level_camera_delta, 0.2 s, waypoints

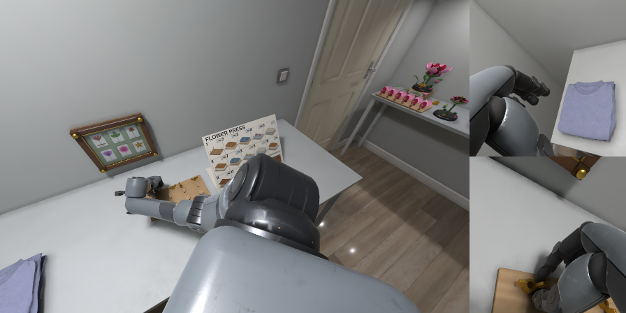R -391 744 501, 1 100 0, -7 0 100, 4, tips 16 32 124, 25 61 125, 6 44 75, -13 40 67. L -475 194 -78, 0 100 0, 94 0 -35, 96, tips 17 13 122, 29 -106 123, 6 -107 125, -18 -107 121. Base. Head -70 45. Camera 772, 0 70 71, 100 0 0

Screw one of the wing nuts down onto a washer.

R500500500500500500496t500505500i499494500m500500500r500499499 L500500500 B500500500 E501500
